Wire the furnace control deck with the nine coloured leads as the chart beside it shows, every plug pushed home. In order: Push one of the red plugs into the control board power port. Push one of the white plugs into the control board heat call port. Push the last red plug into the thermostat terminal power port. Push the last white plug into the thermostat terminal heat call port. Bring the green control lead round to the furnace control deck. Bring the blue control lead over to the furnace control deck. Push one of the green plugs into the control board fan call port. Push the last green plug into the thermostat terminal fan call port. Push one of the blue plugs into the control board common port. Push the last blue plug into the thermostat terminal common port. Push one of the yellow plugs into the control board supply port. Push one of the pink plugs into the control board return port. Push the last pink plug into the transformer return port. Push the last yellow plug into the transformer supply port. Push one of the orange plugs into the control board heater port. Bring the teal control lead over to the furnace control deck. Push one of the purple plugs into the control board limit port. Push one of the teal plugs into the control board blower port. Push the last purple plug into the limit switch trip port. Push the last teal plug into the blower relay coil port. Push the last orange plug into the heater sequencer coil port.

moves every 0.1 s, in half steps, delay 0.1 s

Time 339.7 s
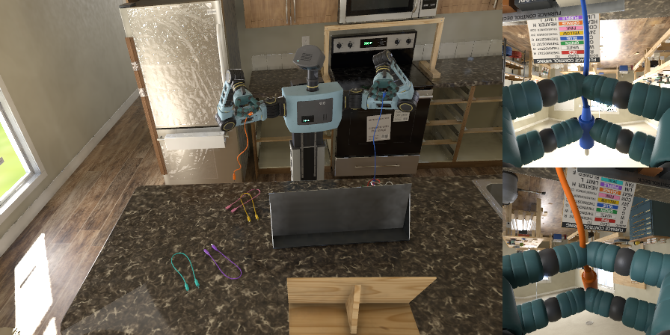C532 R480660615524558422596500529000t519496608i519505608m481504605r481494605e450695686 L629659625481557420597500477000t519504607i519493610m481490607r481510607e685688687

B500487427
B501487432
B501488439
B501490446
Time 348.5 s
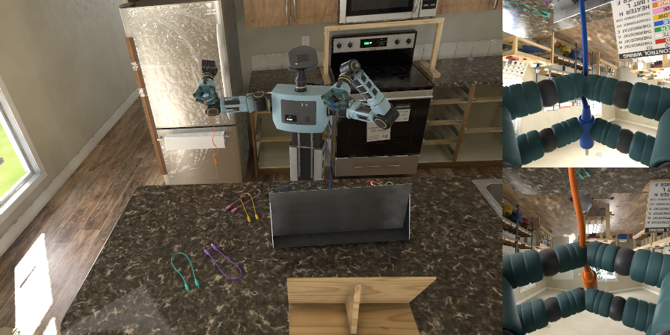C532 R432660656494558419600500493000t519496608i519505608m481504605r481494605e428695737 L574659612454557432582500443000t519504607i519494609m481490607r481510607e645688646

hold
hold
hold
hold
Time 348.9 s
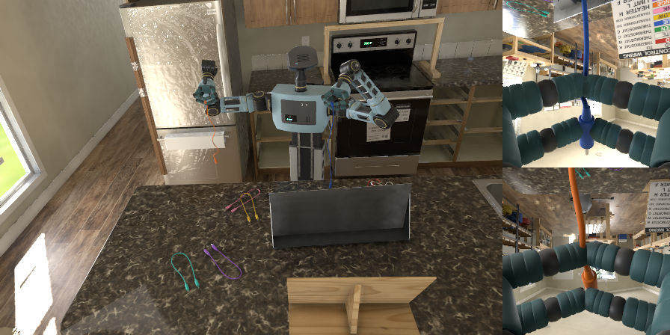C532 R432660656494558419600500493000t519496608i519505608m481504605r481494605e428695737 L574659612454557432582500443000t519504607i519494609m481490607r481510607e645688646

hold
hold
hold
L488504500504494497500e489486494
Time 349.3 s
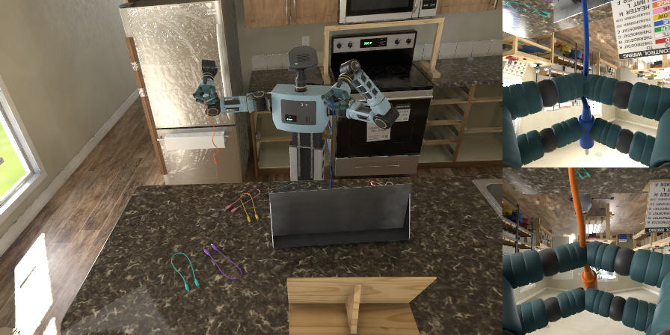C532 R432660656494558419600500493000t519496608i519505608m481504605r481494605e428695737 L574659612454557432582500443000t519504607i519494609m481490607r481510607e645688646

L468512498511486493500e471468488
L436524496524474487500e444438481
L406534492535464482500e412416476
L380544490543452479500e382394480
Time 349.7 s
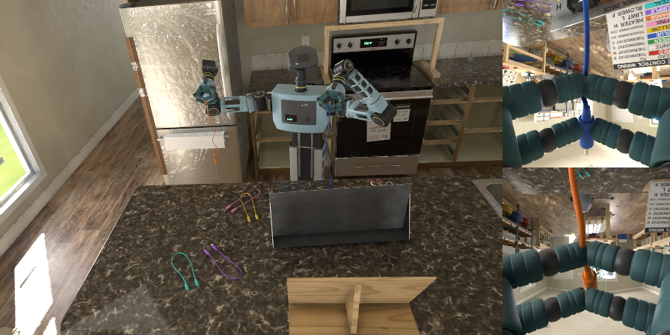C532 R432660656494558419600500493000t519496608i519505608m481504605r481494605e428695737 L568661611462565434587501451000t519504607i519494609m481490607r481510607e641684644

L362550488549446478500e358386493
L358554487553442481500e344392508
L367558484554442485500e340412519
L399568485550448490500e370444521
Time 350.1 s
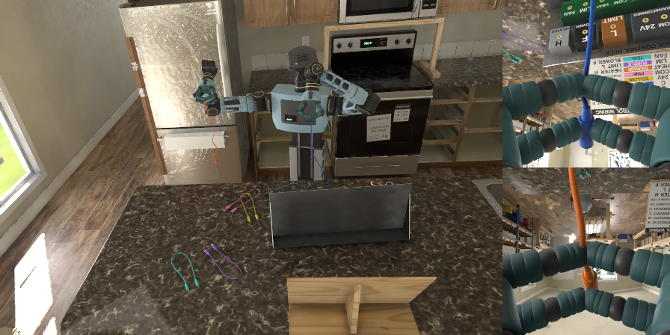C532 R431660656494558419600500492000t519496608i519505608m481504605r481494605e428695737 L546670609488585449597500477000t519504607i519494609m481490607r481510607e620667642

L440582482543460496500e414478511
L493602479536474501500e477514491
L535620476530484502500e531540478
L566632476528492502500
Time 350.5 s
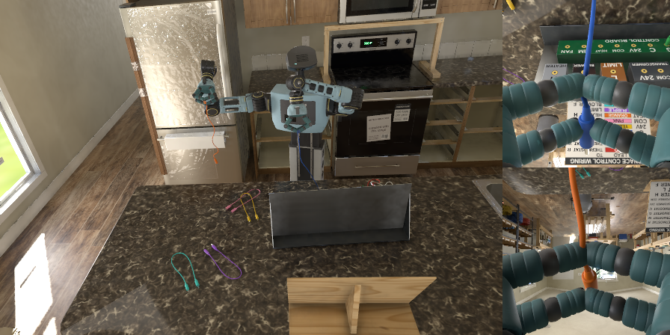C532 R431660657494558419600500493000t519496608i519505608m481504605r481494605e428695737 L537684606500595469600499499000t519504607i519494609m481490607r481510607e604661644

L582638477526498501500
L588640477524500501500
L589640480524500501500
L592638478520500501500
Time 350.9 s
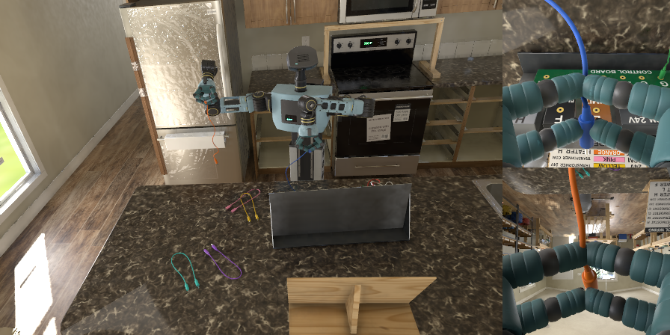C532 R432660656494558419600500493000t519496608i519505608m481504605r481494605e428695737 L549707602500599483600500500000t519504607i519494609m481490607r481510607e616671639

L594636476518500500500e576564502
L598634475514500500500
L600634473512500500500
L600634473510500499500
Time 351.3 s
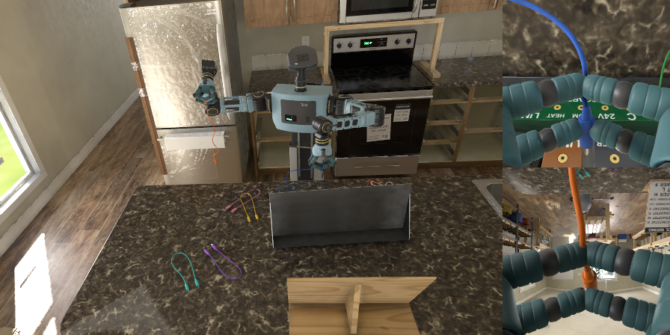C532 R432660656494558419600500493000t519496608i519505608m481504605r481494605e428695737 L564729598500600492600500500000t519504607i519494609m481490607r481510607e629682639

L599632471510500499500
L588626459508500499500
L576616445506500499500
L555598435504500499500
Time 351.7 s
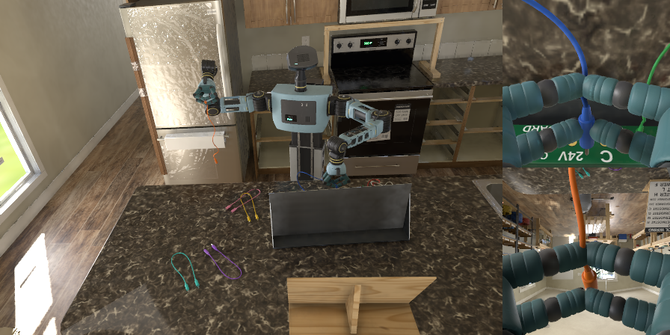C532 R432660657494558419600500493000t519496608i519505608m481504605r481494605e428695737 L578750592500600498600500500000t519504607i519494609m481490607r481510607e638692641

L537580430
L520556440500500500500
L510534455
L503516474
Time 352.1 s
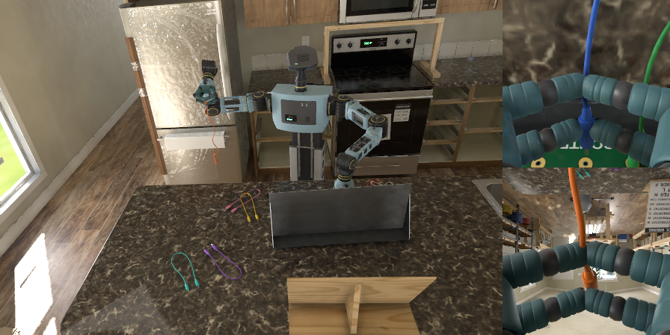C532 R432660656494558419600500493000t519496608i519505608m481504605r481494605e428695737 L584763581500600501600500500000t519504607i519494609m481490607r481510607e634698640

hold
hold
hold
hold
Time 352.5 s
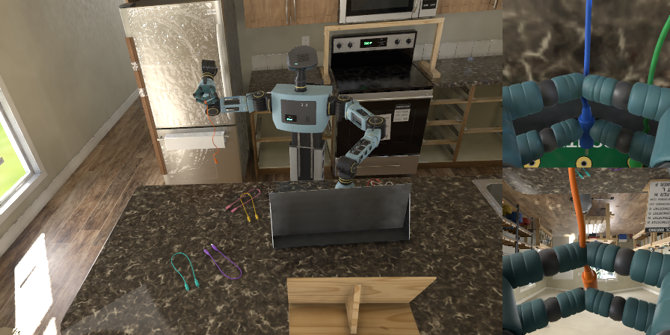C532 R432660657494558419600500493000t519496608i519505608m481504605r481494605e428695737 L585764579500600500600500500000t519504607i519494609m481490607r481510607e632699639

hold
Lt500488490
hold
Lt500489491
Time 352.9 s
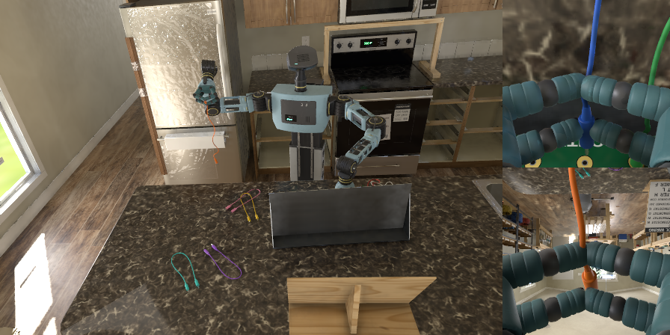C532 R432660656494558419600500493000t519496608i519505608m481504605r481494605e428695737 L585764579500600500600500500000t519503606i519494609m481490607r481510607e632699639

hold
hold
hold
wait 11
L500502486498502500500
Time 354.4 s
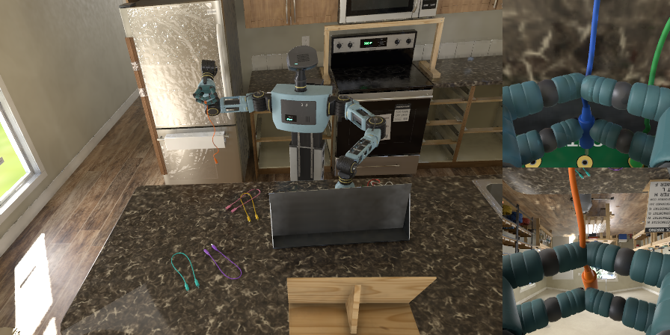C532 R432660656494558419600500493000t519496608i519505608m481504605r481494605e428695737 L585764579500600500600500500000t519503606i519494609m481490607r481510607e632699639

L500506470498504500500
L500510466
L499510474498502500500
L500510482
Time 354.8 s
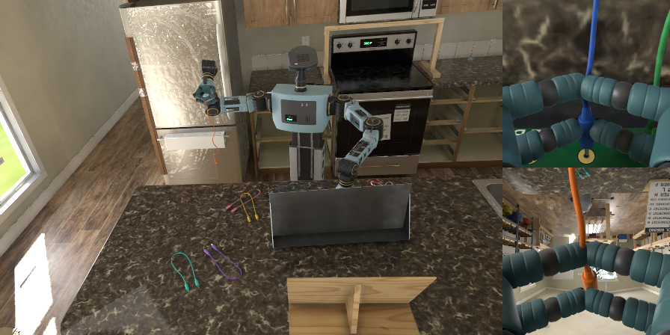C532 R432660656494558419600500493000t519496608i519505608m481504605r481494605e428695737 L584765574500600500600500499000t519503606i519494609m481490607r481510607e629699638

L502508484
L502504486
L502500486
L502496486
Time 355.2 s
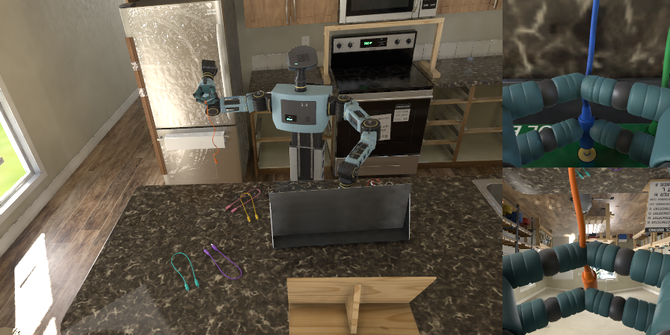C532 R432660657494558419600500493000t519496608i519505608m481504605r481494605e428695737 L584766572500600499600500499000t519503606i519494609m481490607r481510607e625700637

L502494482
L503496480
L503496480
L503498478
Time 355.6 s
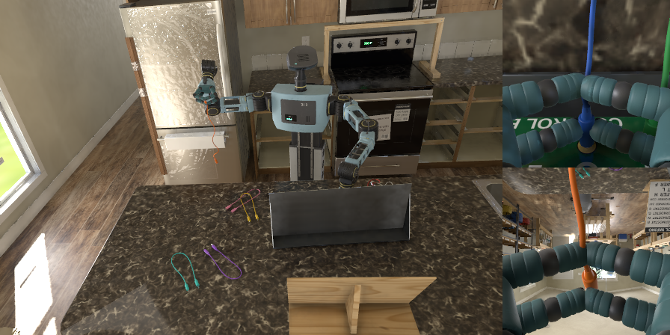C532 R432660657494558419600500493000t519496608i519505608m481504605r481494605e428695737 L584766570500600499600500499000t519503606i519494609m481490607r481510607e623701636

L501500476
L502500482
hold
L503502492m500516486r500483486
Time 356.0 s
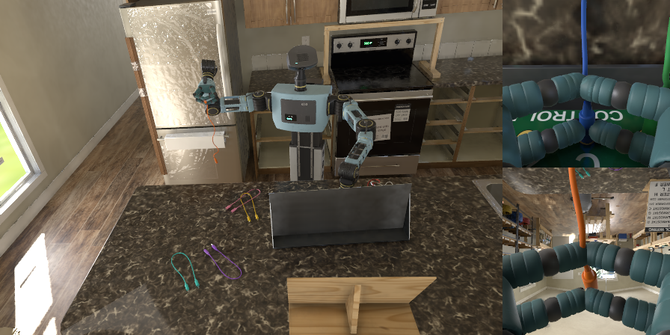C532 R431660658494558418600500493000t519496608i519505608m481504605r481494605e428695737 L584765569500600498600500499000t519503606i519494610m481492606r481510606e620701636

L502502498i500520478m500517485r500483485
L504502503
L503502506
hold
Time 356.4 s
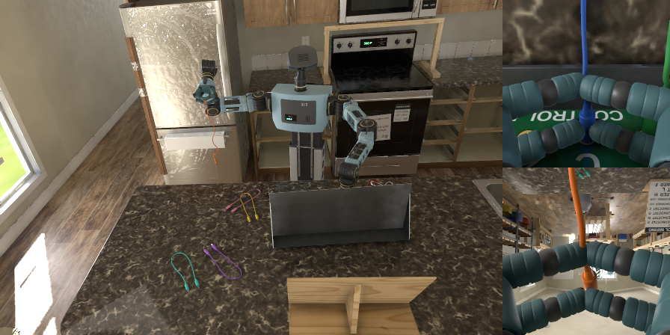C532 R431660657494558419600500493000t519496608i519505608m481504605r481494605e428695737 L584765569500600498600500499000t519503606i519494610m481492606r481510606e621701636

hold
hold
hold
hold
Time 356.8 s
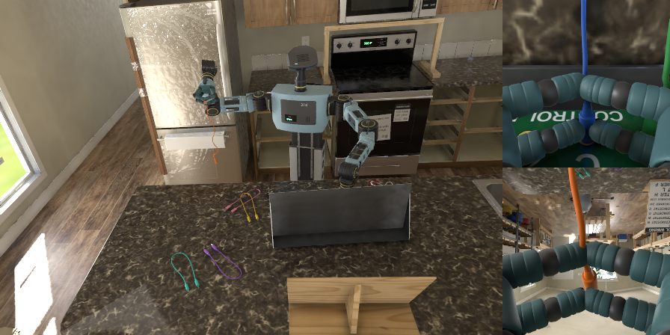C532 R431660656494558419600500493000t519496608i519505608m481504605r481494605e428695737 L584765569500600498600500499000t519503606i519494610m481492606r481510606e622701636

L502498502500500500500
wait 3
Lt500490492i500519480m500516486r500484486
L501502504t500501498i500508490m500506494r500493494
L501502506t500515503i500490499m500491502r500508502
L501502506502502500500t500519504i500481501m500483504r500516504
